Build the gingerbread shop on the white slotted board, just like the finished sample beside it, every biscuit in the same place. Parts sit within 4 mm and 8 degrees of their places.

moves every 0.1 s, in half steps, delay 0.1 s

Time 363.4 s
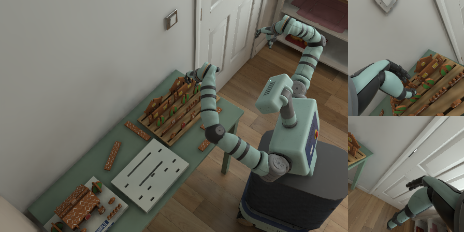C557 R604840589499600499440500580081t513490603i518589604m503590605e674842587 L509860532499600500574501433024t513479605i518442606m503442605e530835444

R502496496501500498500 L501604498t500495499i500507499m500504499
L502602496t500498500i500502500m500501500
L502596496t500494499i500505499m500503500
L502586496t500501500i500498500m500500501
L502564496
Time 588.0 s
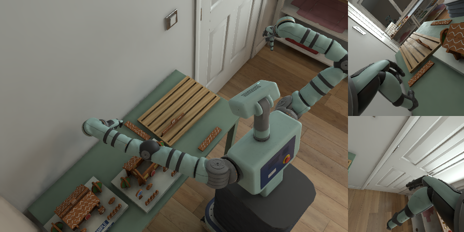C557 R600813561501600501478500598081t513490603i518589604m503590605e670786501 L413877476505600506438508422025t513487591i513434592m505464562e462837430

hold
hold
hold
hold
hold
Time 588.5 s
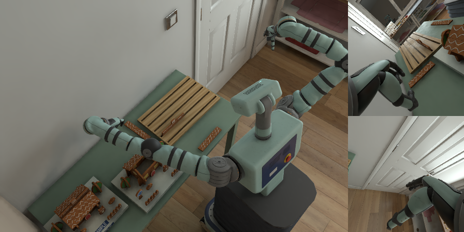C557 R602814563500600500478500598081t513490603i518589604m503590605e669786500 L414876477504600506438507422025t513487591i513434592m505464562e462837429

hold
hold
L509482500
L512468504501500503500
L524456519503500506500
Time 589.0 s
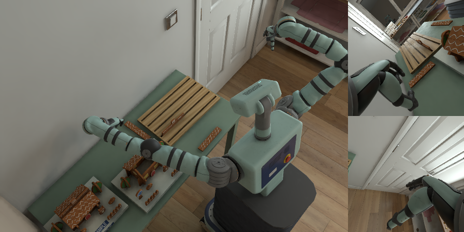C557 R602814563500600500478500598081t513490603i518589604m503590605e669786500 L415873478504600506438507422025t513487591i513434592m505464562e462837428

L541452537506500510500
L559458555509500514500
L571470566510500516500
L569488567511500514500
L556506556510500512500
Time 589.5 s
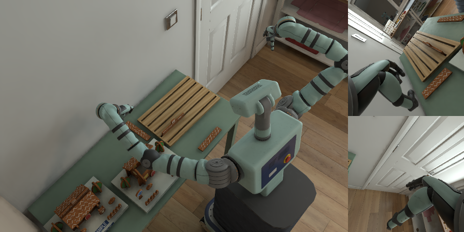C557 R602814563500600500478500598081t513490603i518589604m503590605e669786500 L430864494489599512437503422025t513487591i513434592m505464562e461852424

L534520534507500508500
L514524512
L504516500
hold
hold
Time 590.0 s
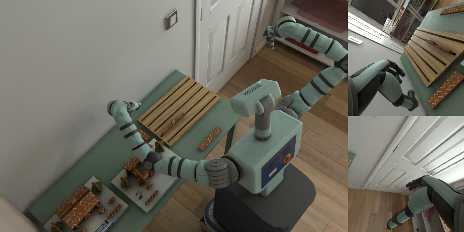C557 R602814563500600500478500598081t513490603i518589604m503590605e669786500 L434869498486598515437503422025t513487591i513434592m505464562e463858424

L501496498
hold
Le490482488
Le482464470
Le481456468
L502496496e484452469
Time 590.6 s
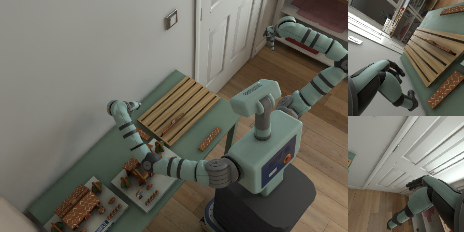C557 R602814563500600500478500598081t513490603i518589604m503590605e669786500 L434869499486598515437503422025t513487591i513434592m505464562e460851418

Le488450476
Le491450482
Le494450486
Le497450489
Le498450495
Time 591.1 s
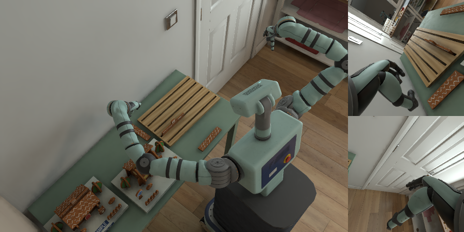C557 R602814563500600500478500598081t513490603i518589604m503590605e669786500 L434869499486598515437503422025t513487591i513434592m505464562e457840413

Le501452498
Le503452504
hold
Le502488505
hold
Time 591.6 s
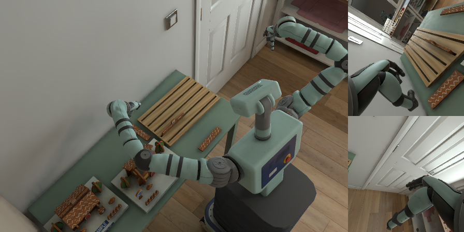C557 R602814563500600500478500598081t513490603i518589604m503590605e669786500 L434869499486598515437503422025t513487591i513434592m505464562e458827411

hold
hold
L499496497
L497502496
L497538496500502500500e497542505
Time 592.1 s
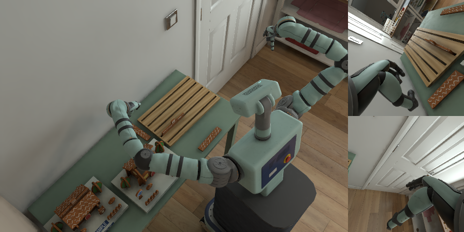C557 R602814563500600500478500598081t513490603i518589604m503590605e669786500 L433869498486598515437503422025t513487591i513434592m505464562e458827412

L497576496e496566503
L499596497
L501602498502500501500
L501598498
L502588496
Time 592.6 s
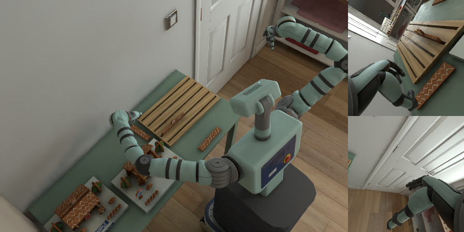C557 R602814563500600500478500598081t513490603i518589604m503590605e669786500 L433892498486598516436504423025t513487591i513434592m505464562e457841412

L502566496
L503540499
L503516499
hold
L501496498
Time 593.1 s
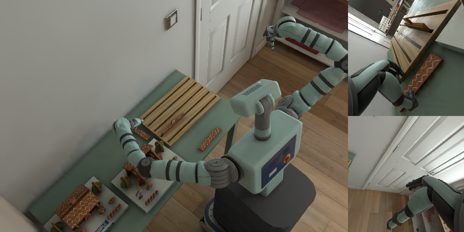C557 R602814563500600500478500598081t513490603i518589604m503590605e669786500 L433906498486598516436504423025t513487591i513434592m505464562e458850413

hold
L501498498
L501504498
L501512498
L501520498
L503524499e504508513
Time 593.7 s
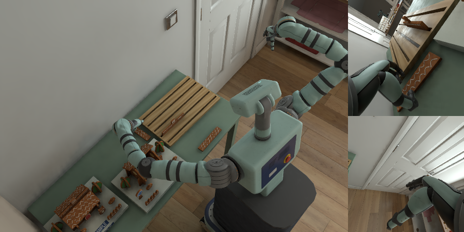C557 R602814563500600500478500598081t513490603i518589604m503590605e669786500 L433908498486598516436504423025t513487591i513434592m505464562e459851414

L503522499e503508511
L501514498
L501506498
hold
Li500499499
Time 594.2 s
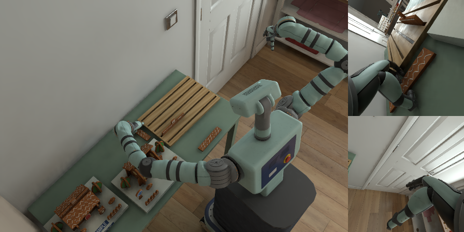C557 R602814563500600500478500598081t513490603i518589604m503590605e669786500 L433913498486598516436504423025t513487591i513435592m505464562e459853415

Lt501497500i501503500
Lt501495500i501505500
hold
Li500505500
Li500505500
Lt500502500i500501500
Lt500499499i501503498m500500499
Lt500496499i501505498m500500497
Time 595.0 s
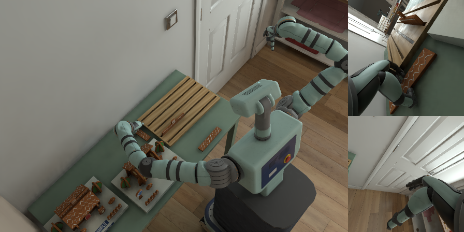C557 R602814563500600500478500598081t513490603i518589604m503590605e669786500 L433913498486598516436503423019t514484591i514441592m505464562e459853415

Lt500495499i501505498
Lt500494499i501506499m500500497
Li501507498m500500497
Lt501494498
Lm500500497
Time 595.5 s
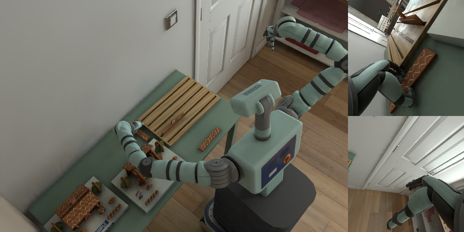C557 R602814563500600500478500598081t513490603i518589604m503590605e669786500 L433913498486598516436503423017t514482591i514441592m505464558e459853415

L501490498
L501482498
L503476499m500500498
L504470497
L502450496
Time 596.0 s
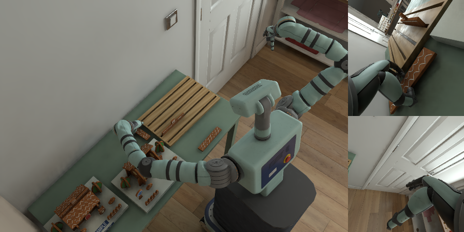C557 R602814563500600500478500598081t513490603i518589604m503590605e669786500 L433910498486598516437503423017t515482591i514441592m505464555e459851414

L501428498t499495498m500499499
L503410499
L501398498500498500500e496446495
L500394496503494499500
L500396496505488498500
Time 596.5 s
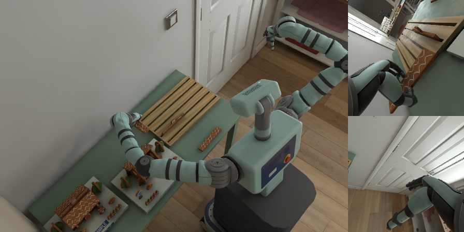C557 R602814563500600500478500598081t513490603i518589604m503590605e669786500 L433887498485598516438504422017t514482591i514441592m505463553e457838410

L497414492510480498500
L495432488515472497500
L493448487517470498500
L493462487517470498500
L495476488517470498500
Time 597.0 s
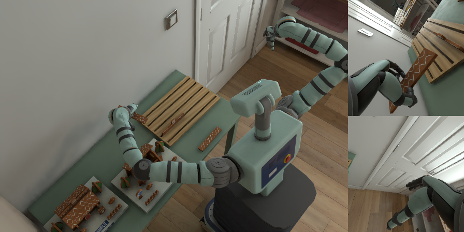C557 R602814563500600500478500598081t513490603i518589604m503590605e669786500 L431869496483596523455513412017t514482591i514441592m505463553e457832401

L495484488516468499500e503482463
L492494489514468498500e505480469
L494504490515472497500e504490475
L499516493512482499500e502502483
L501522494506492501500
